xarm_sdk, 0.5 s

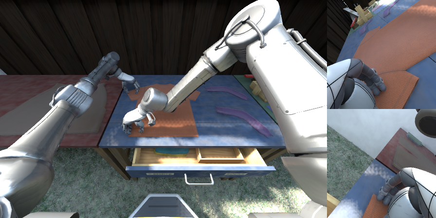R 455 150 818, -1 2 -100, 0 100 2, 40, tips 14 23 134, 25 79 136, 7 79 135, -11 79 132. L 793 234 818, 0 -2 -100, -10 99 -2, 44, tips 14 -21 134, 25 -80 135, 6 -81 135, -11 -82 131. Base. Head 0 45. Camera 138 2 1302, 70 0 -71, 0 -100 0
right.set_servo_cartesian([454.7, 149.8, 817.6, 179.0, -0.4, 179.8])
right.set_gripper_position(328)
right.move_thumb(14.0, 22.7, 134.3)
right.move_index(24.9, 78.6, 135.6)
right.move_middle(6.8, 79.0, 135.0)
right.move_ring(-11.1, 79.3, 131.6)
left.set_servo_cartesian([793.1, 234.3, 818.1, -179.1, 0.0, -174.1])
left.set_gripper_position(357)
left.move_thumb(13.7, -20.8, 134.0)
left.move_index(24.6, -80.3, 134.9)
left.move_middle(6.4, -80.7, 135.5)
left.move_ring(-11.2, -81.7, 131.4)
base.move(0.0, 0.0, 0.0)
head.move(0.1, 45.0)

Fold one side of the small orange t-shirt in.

right.set_servo_cartesian([454.5, 149.8, 814.6, 179.0, -0.4, 179.8])
right.set_gripper_position(313)
right.move_thumb(14.0, 24.7, 134.1)
right.move_index(24.9, 76.6, 135.6)
right.move_middle(6.8, 78.6, 134.6)
right.move_ring(-11.1, 77.3, 131.6)
left.set_servo_cartesian([792.2, 234.1, 814.8, -179.2, 0.0, -174.1])
left.set_gripper_position(346)
left.move_thumb(13.7, -22.6, 134.9)
left.move_index(25.1, -80.5, 135.1)
left.move_middle(6.4, -78.7, 135.4)
left.move_ring(-11.2, -79.7, 131.4)
base.move(0.2, 0.0, 0.0)
head.move(-0.1, 44.9)
